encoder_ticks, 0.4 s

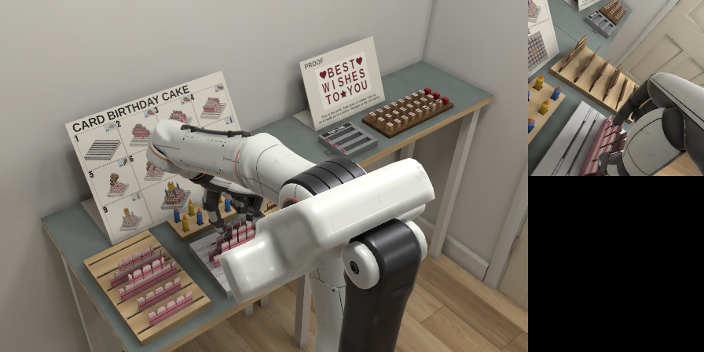R joints -2 9 105 -64 90 81, 552 -111 111, -3 1 -100, -4 -100 -1, 32, tips 21 31 176, 22 103 178, 9 64 89, -14 60 79, -31 60 72. Torso joints 349. Base. Camera -234 387 973, 63 -46 -62, -59 -81 0
2021,2148,3243,1319,3067,2964,32,21,31,176,22,103,178,9,64,89,-14,60,79,-31,60,72,349,0,0,2048

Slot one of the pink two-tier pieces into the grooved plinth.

2021,2141,3233,1315,3085,2946,33,21,29,176,22,104,178,9,61,101,-14,57,90,-30,56,81,349,0,0,2048
